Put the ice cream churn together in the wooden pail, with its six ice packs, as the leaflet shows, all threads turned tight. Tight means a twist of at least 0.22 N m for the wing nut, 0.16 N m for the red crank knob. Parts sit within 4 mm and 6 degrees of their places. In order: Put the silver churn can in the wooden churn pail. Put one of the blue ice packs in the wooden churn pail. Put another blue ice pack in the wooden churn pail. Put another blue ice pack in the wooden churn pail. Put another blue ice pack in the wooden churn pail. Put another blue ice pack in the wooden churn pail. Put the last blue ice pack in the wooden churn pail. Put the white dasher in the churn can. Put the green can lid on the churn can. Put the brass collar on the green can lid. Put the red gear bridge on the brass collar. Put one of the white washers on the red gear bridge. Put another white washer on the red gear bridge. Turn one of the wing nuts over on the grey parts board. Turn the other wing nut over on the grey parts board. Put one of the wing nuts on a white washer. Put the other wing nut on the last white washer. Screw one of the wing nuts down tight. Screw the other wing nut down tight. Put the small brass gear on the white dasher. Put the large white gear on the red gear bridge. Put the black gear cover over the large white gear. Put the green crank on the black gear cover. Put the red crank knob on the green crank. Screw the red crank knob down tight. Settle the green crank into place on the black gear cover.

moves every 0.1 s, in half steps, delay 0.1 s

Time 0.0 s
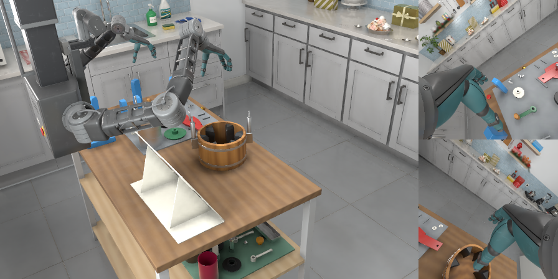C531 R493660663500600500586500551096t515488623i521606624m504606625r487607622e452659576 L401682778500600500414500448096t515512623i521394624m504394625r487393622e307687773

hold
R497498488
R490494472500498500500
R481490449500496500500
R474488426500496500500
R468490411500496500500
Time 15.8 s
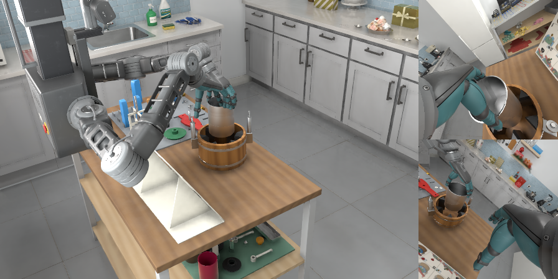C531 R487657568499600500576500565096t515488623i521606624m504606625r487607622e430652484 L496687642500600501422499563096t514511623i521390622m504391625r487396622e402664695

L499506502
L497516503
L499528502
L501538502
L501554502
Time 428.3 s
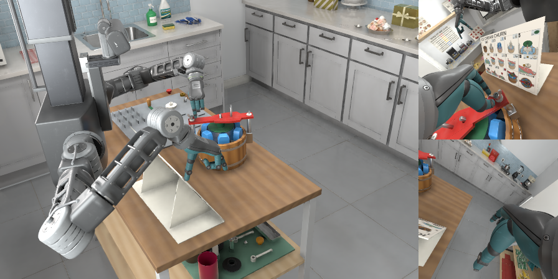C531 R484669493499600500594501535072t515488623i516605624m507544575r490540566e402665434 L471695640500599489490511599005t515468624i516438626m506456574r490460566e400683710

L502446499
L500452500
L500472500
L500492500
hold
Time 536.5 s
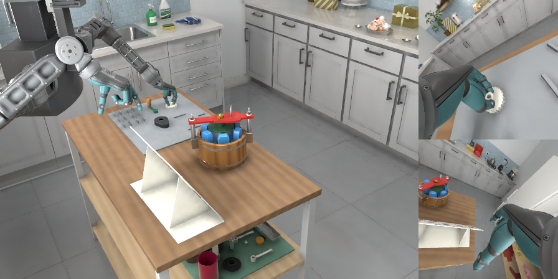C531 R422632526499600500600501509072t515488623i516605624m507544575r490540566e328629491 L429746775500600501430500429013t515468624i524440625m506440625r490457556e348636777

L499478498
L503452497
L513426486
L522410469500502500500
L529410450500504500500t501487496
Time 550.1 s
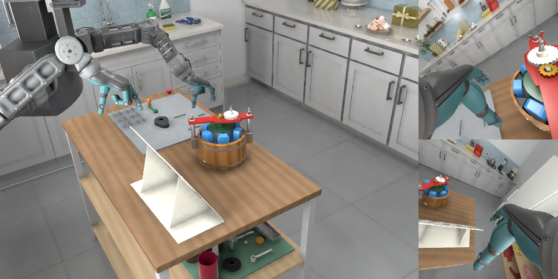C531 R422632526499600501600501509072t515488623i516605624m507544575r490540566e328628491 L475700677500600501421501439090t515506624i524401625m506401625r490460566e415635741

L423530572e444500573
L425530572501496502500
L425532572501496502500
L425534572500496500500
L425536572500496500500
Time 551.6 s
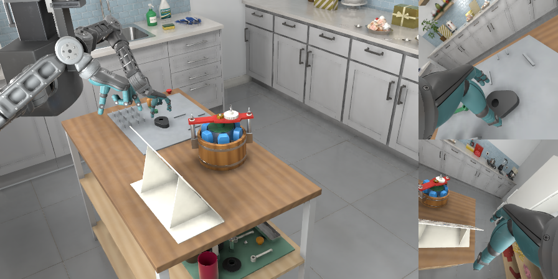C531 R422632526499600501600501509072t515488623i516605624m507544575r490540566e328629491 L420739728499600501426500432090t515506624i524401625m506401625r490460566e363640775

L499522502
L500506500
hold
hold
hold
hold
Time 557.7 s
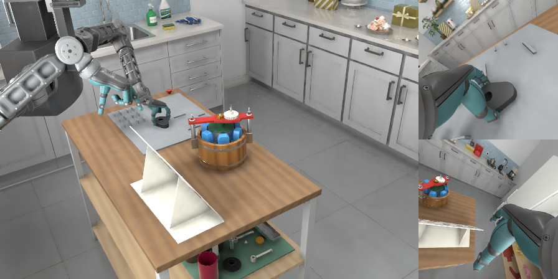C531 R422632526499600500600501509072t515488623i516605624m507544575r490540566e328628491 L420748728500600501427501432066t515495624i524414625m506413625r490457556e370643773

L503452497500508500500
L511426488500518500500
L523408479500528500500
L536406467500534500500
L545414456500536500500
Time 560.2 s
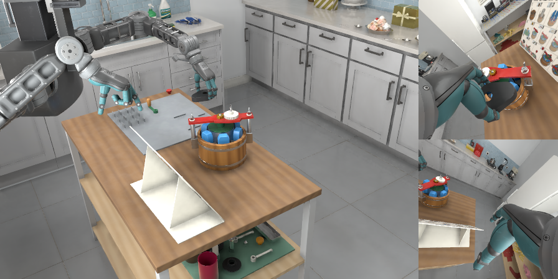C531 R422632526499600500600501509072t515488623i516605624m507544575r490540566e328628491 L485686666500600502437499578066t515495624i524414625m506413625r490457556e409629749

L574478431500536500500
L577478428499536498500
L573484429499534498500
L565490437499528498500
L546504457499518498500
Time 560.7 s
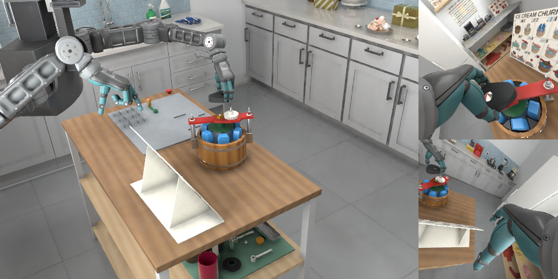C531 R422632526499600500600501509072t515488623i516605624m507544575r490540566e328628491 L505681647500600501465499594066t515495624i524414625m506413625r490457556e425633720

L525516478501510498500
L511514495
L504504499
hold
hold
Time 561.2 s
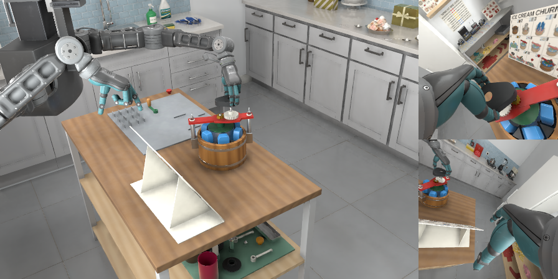C531 R422632526499600500600501509072t515488623i516605624m507544575r490540566e328628491 L508684644501600502469499595066t515495624i524414625m506413625r490457556e427635713

hold
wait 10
L501510502499500502500e499500498
L501522502e503504495
L500534500499498502500
L500544500
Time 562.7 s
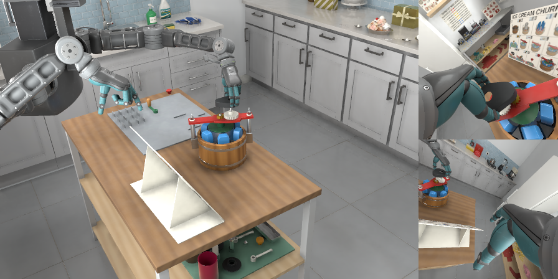C531 R422632526499600500600501509072t515488623i516605624m507544575r490540566e328628491 L508687644500600501469499595066t515495624i524414625m506413625r490457556e427636712

L500548500
L500548500
L499538498
L499526498
L500514500
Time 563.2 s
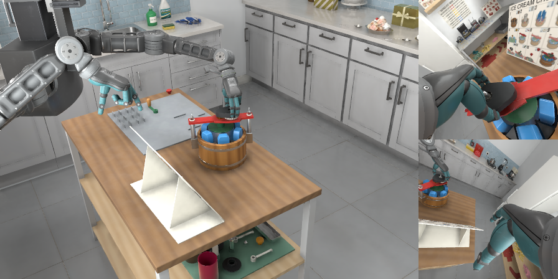C531 R422632526499600500600501509072t515488623i516605624m507544575r490540566e328628491 L508698644499600501468499595066t515495624i524414625m506413625r490457556e427641711

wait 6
Lt501486500i499507500m500506500
Lt500498500i500501500m500501500
Lt500502500i500498500m500498500
Lt500504500i500496500m500496500
Lt500507500i500491500m500492500r500501502
Lt500508500i500491500m500491500r500501505
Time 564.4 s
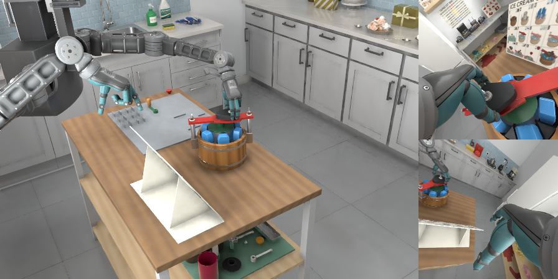C531 R422632526499600500600501509072t515488623i516605624m507544575r490540566e328628491 L508700644499600501468499595073t515498624i524410625m506410625r490457556e427642711

Lt500504500i500494500m500494500r500501505
Lm500498500r500501506
Lr500501505
Lt500499500r500501504
hold
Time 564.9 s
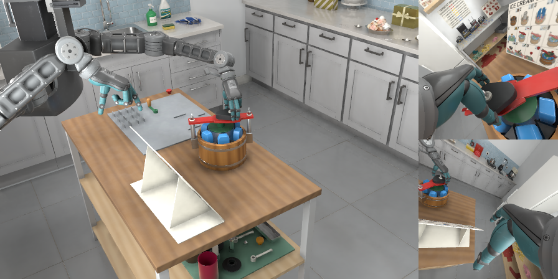C531 R422632526499600500600501509072t515488623i516605624m507544575r490540566e328628491 L508700644499600501468499595086t515504624i524403626m506403625r490459564e427642711

Lr500500501
Lr500500501
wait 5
L500488500
L500478500
L501474502
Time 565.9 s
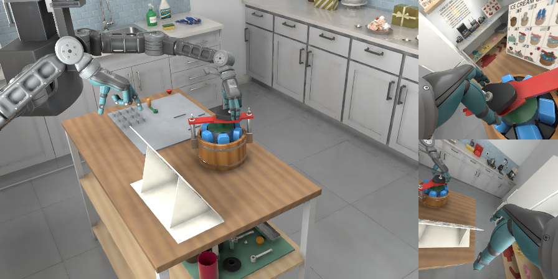C531 R422632526499600500600501509072t515488623i516605624m507544575r490540566e328628491 L508698644499600501468499595085t515503624i524403626m506403625r490460566e427641711

L500478500
L500486500
hold
hold
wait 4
L499476498t500494500i500505500m500506500e501482502
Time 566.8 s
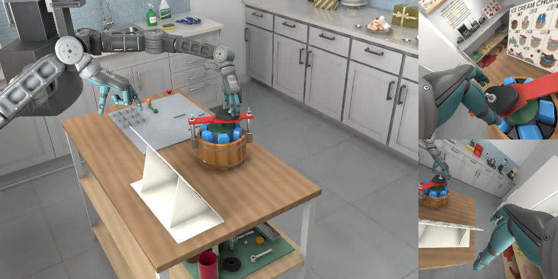C531 R422632526499600500600501509072t515488623i516605624m507544575r490540566e328628491 L508694644499600501468499595085t515503624i524403626m506403625r490460566e427640712

L496454501t500488500i500511500m500512500e499470511
L481446522500504500500i500511500m500512500
L462456547500508500500t500489500i500511500m500512500
L445474568500510500500t500489500i500511500m500510500
L434494580500512500500t500497500i500501500m500501500
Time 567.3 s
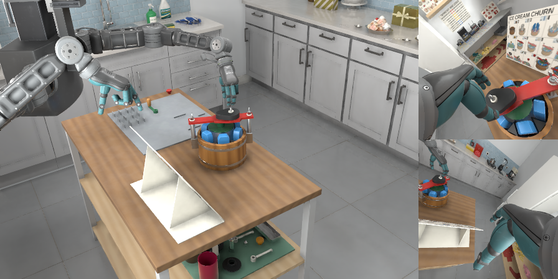C531 R422632526499600501600501509072t515488623i516605624m507544575r490540566e328628491 L502683651500600501472499596057t515490625i524416626m506418625r490460566e423634726

L427506586501514502500t500491499i499504499m500504499r500500498
L427508586501516502500t500498500i500503500m500503500r500501500e445500591
L429510585498518501500t500494499i500506499m500505499r500500499
L429512585499518502500t500501500i500503500m500501500r500500501
L427516586501518502500t500493499i500503500m500503500r500499500
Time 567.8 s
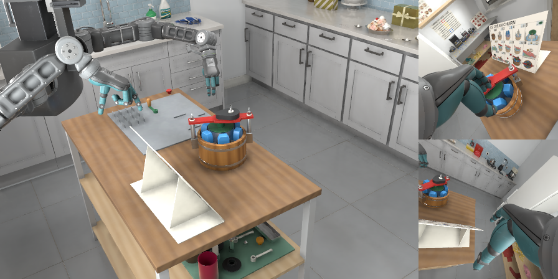C531 R422632526499600501600501509072t515488623i516605624m507544575r490540566e327628491 L483684674501600501486499599042t515481624i524424625m506424625r490460565e408635750

L428516583501518502500t500502501i500500501m500499501r500500501
L429516585501520502500
L429518585501520502500i500499500m500499500e434500551
L431520585500520500500e430492547
L430522583500522500500
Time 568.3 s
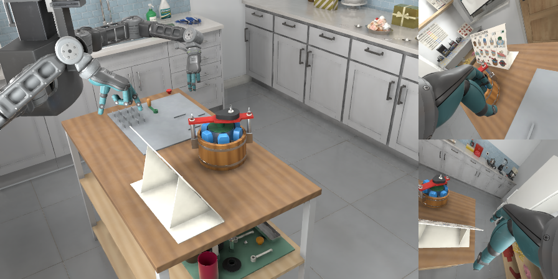C531 R422632526499600501600501509072t515488623i516605624m507544575r490540566e328628491 L463689697500600501503499600043t515482625i524424626m506424625r490460566e389636766

L430524583501522502500
L430524583501522502500
L430526583501522502500
L432530582501522502500
L434532582501520502500
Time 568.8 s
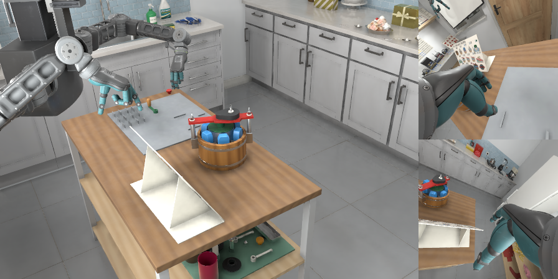C531 R422632526499600501600501509072t515488623i516605624m507544575r490540566e328628491 L444695719500600501524499597044t515483625i524424625m506424625r490460566e370635774

L434534580500520500500
L434538580500518500500
L433542578501518502500
L437548577501518502500
L440554574500516500500
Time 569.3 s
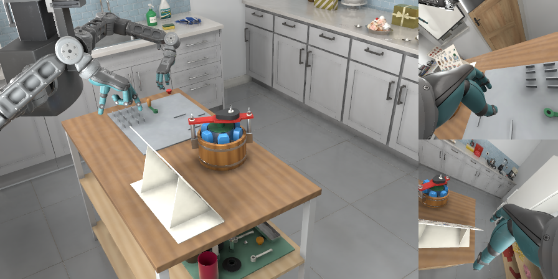C531 R422632526499600501600501509072t515488623i516605624m507544575r490540566e328628491 L425706741500600500541500591044t515483625i524424625m506424625r490460566e355632777

L443562569500514500500
L446570564502514499500
L457582552502514499500
L466586541501512502500
L481574522500510500500
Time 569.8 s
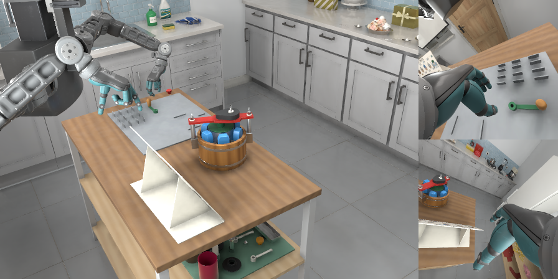C531 R422632526499600500600501509072t515488623i516605624m507544575r490540566e328628491 L411725758500600500553500585044t515483625i524424625m506424625r490460566e353633777

L492554509502506499500
L499528502
hold
L500500500500500500500
hold
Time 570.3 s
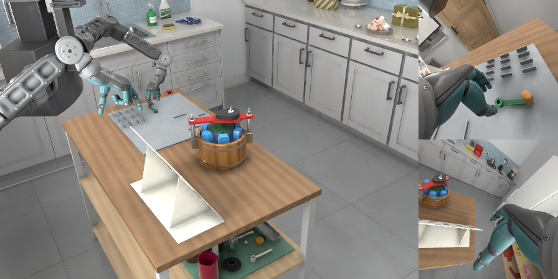C531 R422632526499600500600501509072t515488623i516605624m507544575r490540566e328628491 L409735760500600501557499582044t515483625i524424625m506424625r490460566e356634777

hold
hold
L500500500
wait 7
L500520500
L502540499
L501552498
L500554500
L500544500
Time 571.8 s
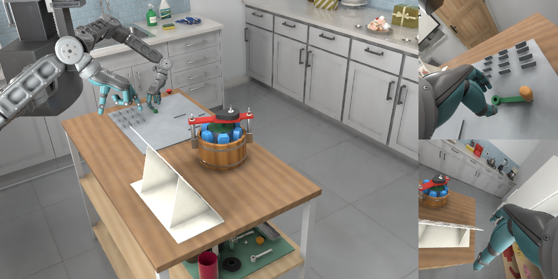C531 R422632526499600500600501509072t515488623i516605624m507544575r490540566e328628491 L409742760500600500557500582044t515483625i524424625m506424625r490460566e360637776

L500528500
L500514500
hold
hold
Lt500500499
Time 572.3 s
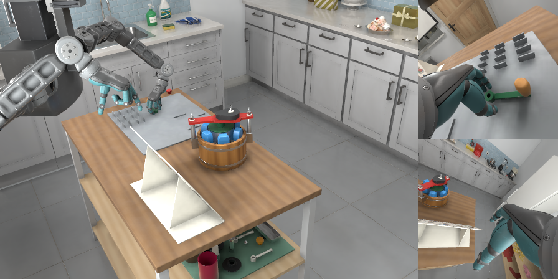C531 R422632526499600500600501509072t515488623i516605624m507544575r490540566e328628491 L409749760500600501557499582043t515482624i524424625m506424625r490460566e363640775

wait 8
Lt500499500i500501500m500501500
Lt500496500i500505500m500505500
hold
Lt500496500i500505500m500505500
Lt500497500i500505500m500505500
Lt500497500i500505500
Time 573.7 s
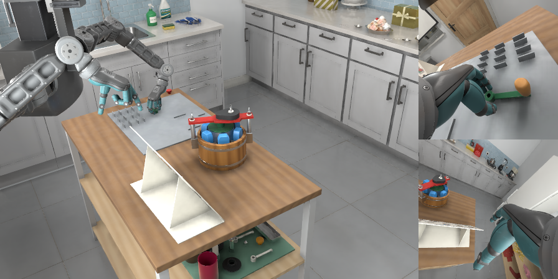C531 R422632526499600500600501509072t515488623i516605624m507544575r490540566e328628491 L409749760500600501557499582034t515479624i524429625m506430625r490460566e363640775

Lt500497500i500505500m500505500
Lt500497500i500505500m500505500
Lt500497500i500505500
Lt500496500i500505500m500505500
Lt500502500i500505500m500505500
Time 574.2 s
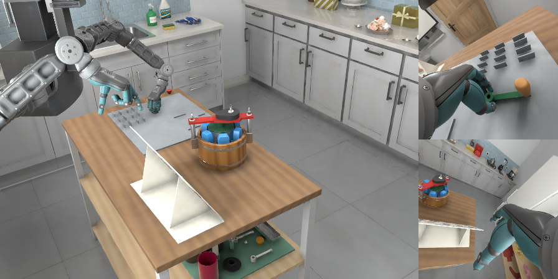C531 R422632526499600500600501509072t515488623i516605624m507544575r490540566e328628491 L409749760500600501557499582022t515474624i524438626m506437625r490460566e363640775

Li500506500m500505500
Lt500496499i499502499m500501499
Lt501484497i499503498m500503498r500500498
Lt501478494i498507496m500507496r500500497
Lt501483496
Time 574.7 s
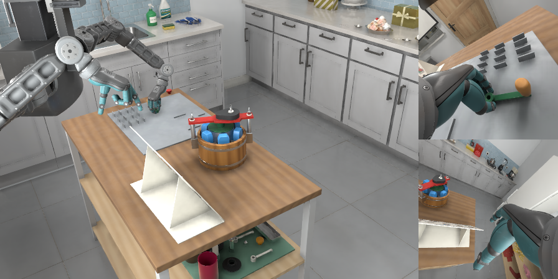C531 R422632526499600500600501509072t515488623i516605624m507544575r490540566e328628491 L409749760500600501557499582018t515472624i524440625m506439625r490460564e363640775

Lt501489497i499508497m500508496r500500497
Li499508498m499507497r500500497
Lt501488497i499507498
Lr500500497
hold
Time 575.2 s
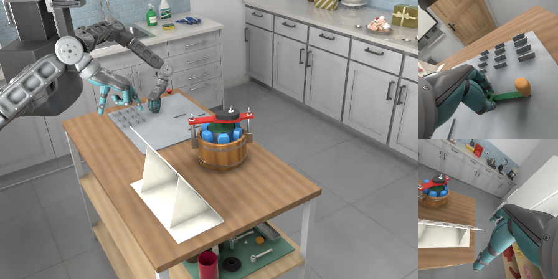C531 R422632526499600500600501509072t515488623i516605624m507544575r490540566e328628491 L409749760500600501557499582017t515473624i524441625m505440624r490460561e363640775

Lr500499497
hold
hold
Lr500499498
hold
hold
Lm501505498r500499499
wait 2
L502478499500496500500
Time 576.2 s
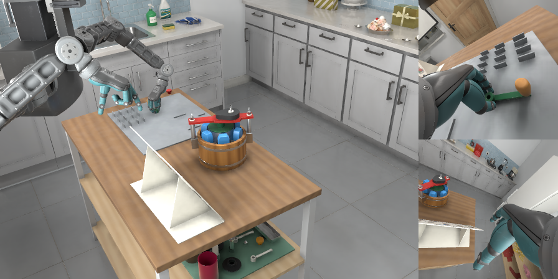C531 R422632526499600500600501509072t515488623i516605624m507544575r490540566e328628491 L409749760500600501557499582017t515473624i524441625m506440625r490457555e363640775

L505452496500492500500
L513428488500480500500
L522414475501470502500
L532414459501464502500t501485496i498507498m499506498
L542424450500464500500t501483495i498508497m499507497
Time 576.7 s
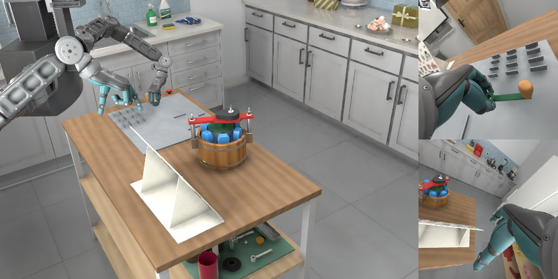C531 R422632526499600501600501509072t515488623i516605624m507544575r490540566e328628491 L413733756500600501541499591017t515473624i524441625m506440624r490457555e354633777

L546434445498464501500t501481494i498510497m500508497
L548442444499462502500t501481494i498510496m500508497
Re499500498 L548450444499462502500e498504501
L548456444499464502500
L546460445500464500500
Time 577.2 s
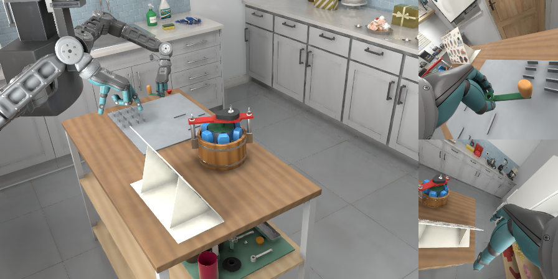C531 R422632526499600500600501509072t515488623i516605624m507544575r490540566e328628491 L425717742498600501510499599017t515472624i524441625m506440624r490457555e352632777

L545464447500462500500
L543466448498462501500
L543470448498464501500
L544472450498464501500
L542474450499464502500
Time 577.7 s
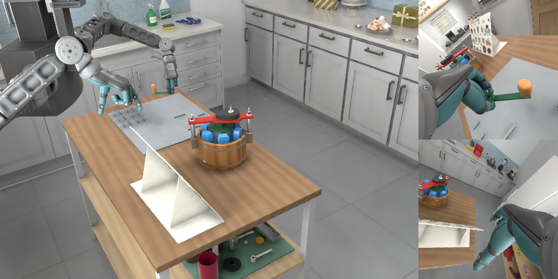C531 R422632526499600500600501509072t515488623i516605624m507544575r490540566e328628491 L438707726498600500472500596017t515472624i523440625m506440624r490457555e356633777

L540474451501462502500
L540476451500462500500
L540476453498462501500
L540478453498464501500
L540478451498464501500
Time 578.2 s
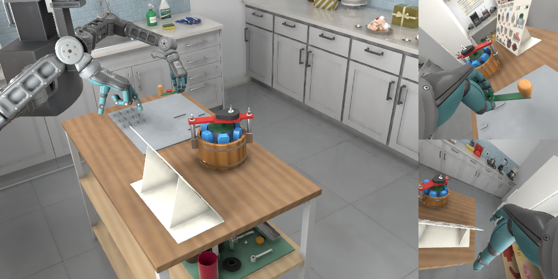C531 R422632526499600500600501509072t515488623i516605624m507544575r490540566e328628491 L450700713497600498441500580017t515472624i523440625m506440624r490457555e363634776

L540480451498462501500
L540480451498462501500
L542480452500462500500e550500487
L542480452500462500500
L542480450498464501500
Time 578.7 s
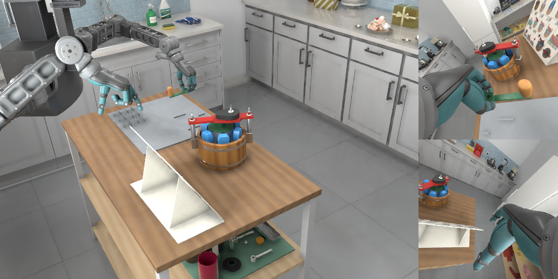C531 R422632526499600500600501509072t515488623i516605624m507544575r490540566e327628491 L462695700498600497416500555017t515472624i523440625m506440624r490457555e375635772

L541484448498464501500
L543482448498462501500
L545482447498462501500
L546482445498462501500
L548482442500462500500
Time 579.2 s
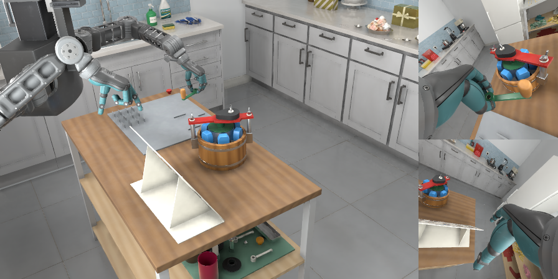C531 R422632526499600500600501509072t515488623i516605624m507544575r490540566e327628491 L474690685499600494403500523017t515472624i523440625m506440624r490457555e393637763

L549484440500464500500
L551484439498464499500
L552482437498462499500
L555482432500462500500e572492412
L560484428500464500500
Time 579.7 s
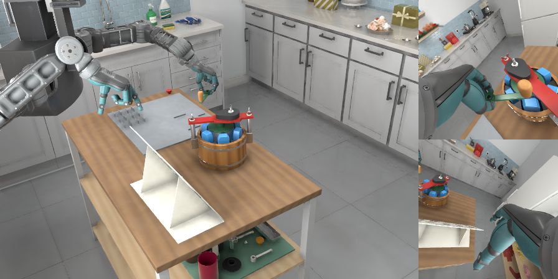C531 R422632526499600500600501509072t515488623i516605624m507544575r490540566e328628491 L488685669501600493401500487017t515472624i523440625m506440624r490457555e414638743

L564484425499464498500
L563486423499464498500
L560488426499466498500
L554494436499470498500
L537506456499480498500
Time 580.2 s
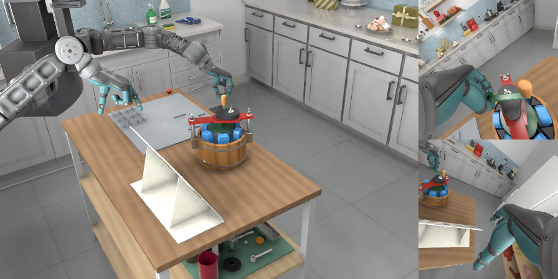C531 R422632526499600500600501509072t515488623i516605624m507544575r490540566e328629491 L505682649504600493411500455017t515472624i523440625m506440624r490457555e427637712

L520516477499490498500
L508516493
hold
hold
hold
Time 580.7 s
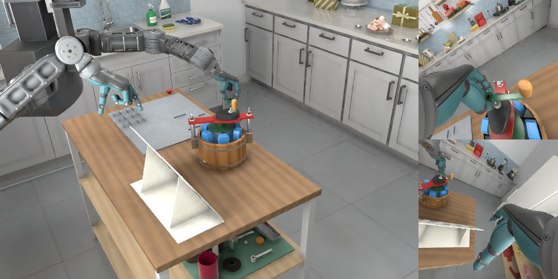C531 R422632526499600500600501509072t515488623i516605624m507544575r490540566e328629491 L509684644505600493414501449017t515472624i523440625m506440624r490457555e428638707

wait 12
L500508500499498502500
L500516500497498505500e502500493
L499520498
L500522500
L500524500
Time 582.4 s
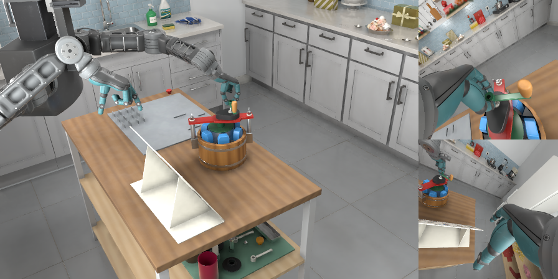C531 R422632526499600500600501509072t515488623i516605624m507544575r490540566e327628491 L509687644503600492414499448017t515472624i523440625m506440624r490457555e428639706

L500518500
L500510500
hold
L500500500
hold
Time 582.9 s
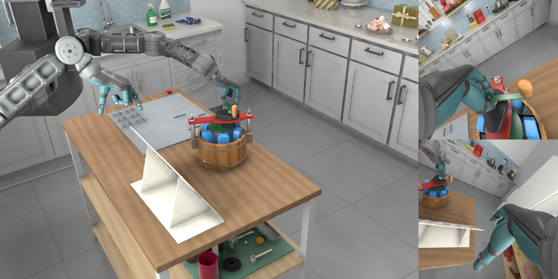C531 R422632526499600500600501509072t515488623i516605624m507544575r490540566e327628491 L509691644503600492414499448017t515472624i523440625m506440625r490457555e428640706

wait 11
L500504500502498501500t501481494m500507498
L499510498507496502500
L499512496509496502500
L501512498506496500500
hold
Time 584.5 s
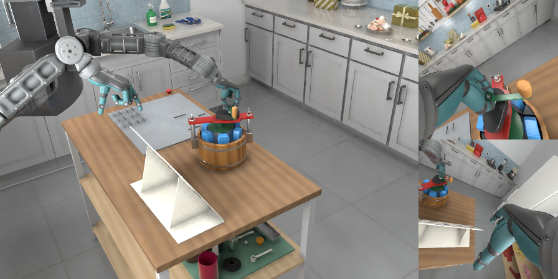C531 R422632526499600500600501509072t515488623i516605624m507544575r490540566e327628491 L509693644502600497416500446017t514471624i524440625m506439625r490457555e428641702

L500502500502500499500
hold
hold
hold
hold
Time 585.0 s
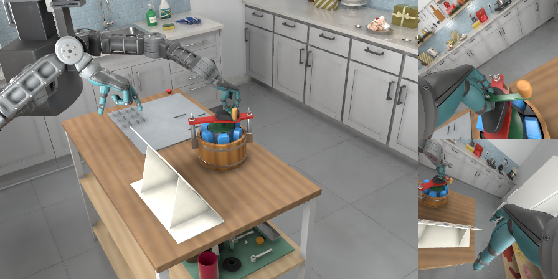C531 R422632526499600500600501509072t515488623i516605624m507544575r490540566e327628491 L509693644503600498416501446017t514471624i524440625m506439625r490457555e428641702

hold
Lt503484495i499508497
Lt501493498i500503499m500503499
Lt500501500i500499500m500499500
Lt499503500i499497500m500497500
Lt500504500i500495500m500495500
Lt500509500i500488500m500488500r500501504
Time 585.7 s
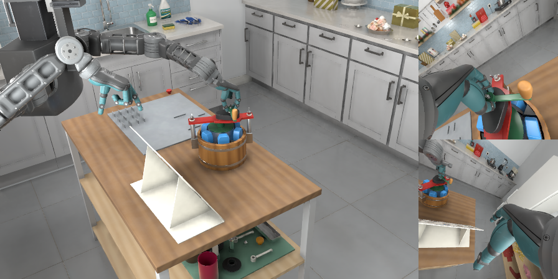C531 R422632526499600500600501509072t515488623i516605624m507544575r490540566e327628491 L509693644503600498416501446022t514474624i524438625m506437625r490457555e428641702

Lt501507500i500489500r500501505
Lt501503501i500493500m500493500r500500507
Lr500501506
Lm501500500r500501505
Lr500502503
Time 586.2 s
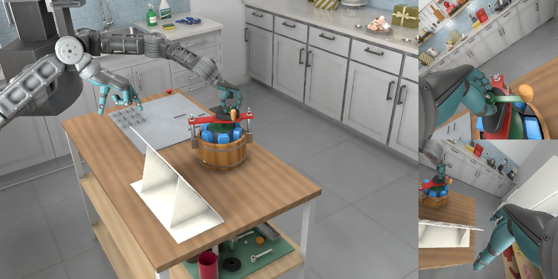C531 R422632526499600500600501509072t515488623i516605624m507544575r490540566e327628491 L509693644503600498416501446039t515480625i524427625m506426625r490459563e428641702

Lr500501502
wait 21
Lt500494500i500504500m500505500
hold
Lt500494500i500504500m500505500
Lt500495500i500504500m500505500
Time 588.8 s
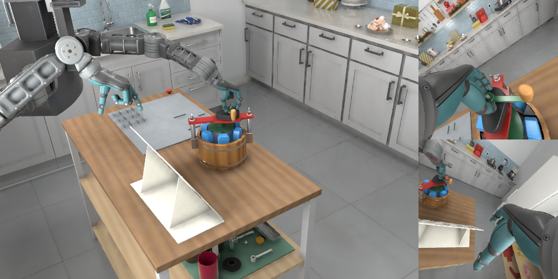C531 R422632526499600500600501509072t515488623i516605624m507544575r490540566e327628491 L509693644503600498416501446029t515475625i524430625m507430625r490460566e428641702

Lt500495500i500504500m500505500
Lt500500499i500504500m500505500
Li500504500m500505500
Li500504500m500503500
Li500505500m500500499
